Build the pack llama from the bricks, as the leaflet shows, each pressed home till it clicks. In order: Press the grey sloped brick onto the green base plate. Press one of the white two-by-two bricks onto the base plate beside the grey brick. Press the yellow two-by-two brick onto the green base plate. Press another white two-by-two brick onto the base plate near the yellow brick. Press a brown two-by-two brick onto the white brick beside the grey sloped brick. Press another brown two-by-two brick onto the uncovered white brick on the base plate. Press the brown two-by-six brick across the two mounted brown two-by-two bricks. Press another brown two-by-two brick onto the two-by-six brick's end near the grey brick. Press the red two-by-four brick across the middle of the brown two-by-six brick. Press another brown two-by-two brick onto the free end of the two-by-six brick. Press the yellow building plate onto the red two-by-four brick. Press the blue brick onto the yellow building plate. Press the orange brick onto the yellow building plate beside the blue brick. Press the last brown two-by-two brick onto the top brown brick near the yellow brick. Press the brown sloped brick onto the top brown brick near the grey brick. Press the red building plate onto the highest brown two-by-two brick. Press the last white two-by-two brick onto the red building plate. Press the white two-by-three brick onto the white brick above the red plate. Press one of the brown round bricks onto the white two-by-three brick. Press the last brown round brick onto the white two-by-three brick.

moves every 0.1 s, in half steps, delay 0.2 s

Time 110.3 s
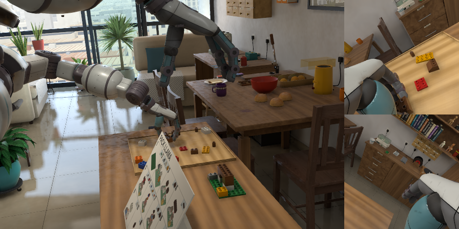C518 R508544457500600499598500519119t521486652i530630654m506630655e399490371 L486656662500600500404500471026t521466653i533420654m509420654e354568688

L551478404500506500500e577508487
L553478404500504500500e580506484
L552482403500504500500
L555478404500506500500
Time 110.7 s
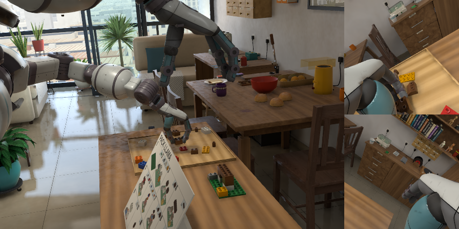C518 R508544457500600499598500519119t521486652i530630654m506630655e399490371 L497651642500600500403500474026t521466653i533420654m509420654e369570686

L553482404500506500500
L553482404500504500500e588512466
L552484403500504500500e587506463
L552484403500506500500e587504459
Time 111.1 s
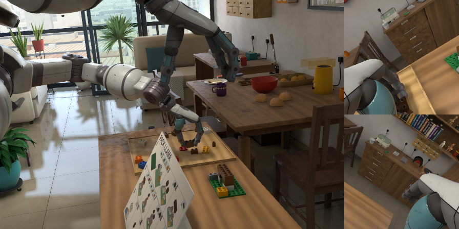C518 R508544457500600499598500519119t521486652i530630654m506630655e399490371 L508647622499600500403499478026t521466653i533420654m509420654e386573681

L552486403500506500500e587508454
L553486404e587506450
L553490404500504500500
L553492404
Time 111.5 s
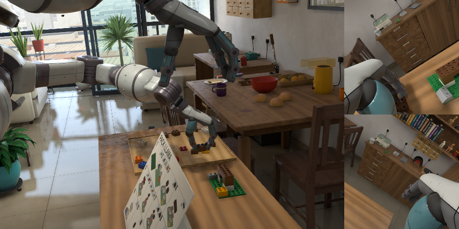C518 R508544457500600499598500519119t521486652i530630654m506630655e399490371 L518644604499600500402499481026t521466653i533420654m509420654e404574673

L550498406501504498500
L544502419501504498500e565508446
L534510436e550504455
L521514459
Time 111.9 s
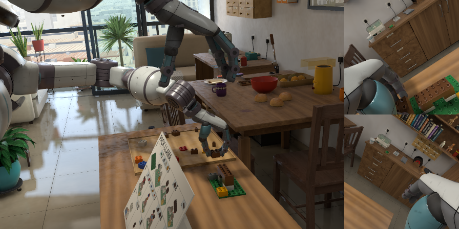C518 R508544457500600499598500519119t521486652i530630654m506630655e399490371 L529643584499600500401499483026t521466653i533420654m509420654e422577661

L510516478
hold
L500504500498500499500
hold
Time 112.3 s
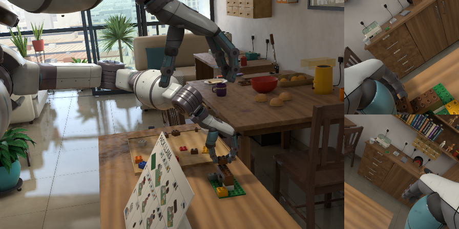C518 R508544457500600499598500519119t521486652i530630654m506630655e399490371 L534646574499600501401499484026t521466653i533420654m509420654e429578654

hold
hold
L500504500501502498500
L497508501502504496500
L497512501
